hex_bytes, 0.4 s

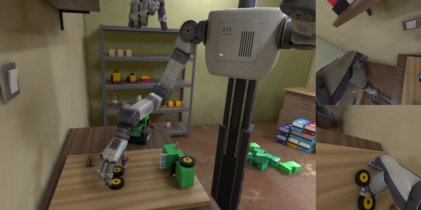R -140 489 670, 0 100 0, -45 0 -89, 74, tips 15 2 125, 21 92 125, 4 92 126, -13 92 121, -27 90 109. L -17 -35 505, 0 100 0, 55 0 84, 96, tips 15 12 123, 21 -106 124, 4 -106 125, -13 -107 122, -28 -104 102. Base. Camera 1351, 1 30 96, 100 -3 0

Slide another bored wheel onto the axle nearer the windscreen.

80580D8FC80080080069E7FF8807FF80175980D7FF7648007FF75E803809757807800800800800800800000800800800800800800800800800800800800800800800800800800
